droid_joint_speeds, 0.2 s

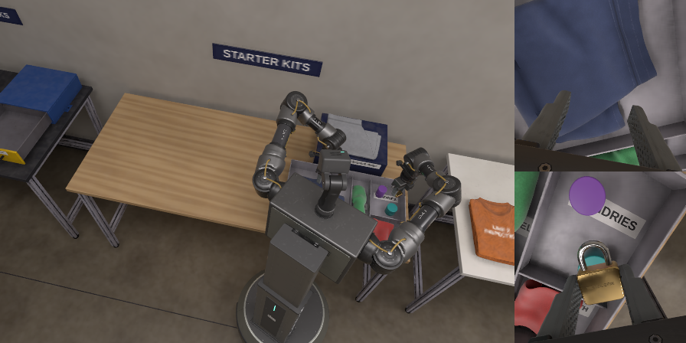R joints 100 16 -118 74 -68 16 -95, 614 -189 148, 0 0 -100, 90 -44 0, 39. L joints 107 21 -113 121 -68 5 92, 440 151 178, 0 0 -100, 100 -9 0, 60. Torso joints 770. Base. Camera -650 -149 1681, 49 31 -81, 59 -81 5

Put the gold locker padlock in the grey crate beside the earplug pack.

[-0.23, -0.43, -0.30, -0.99, 0.15, 0.34, -0.66, 0.69, 0.00, 0.01, 0.00, 0.00, 0.00, 0.00, -0.01, 0.46, 0.000, 0.000, 0.000, 0.00]
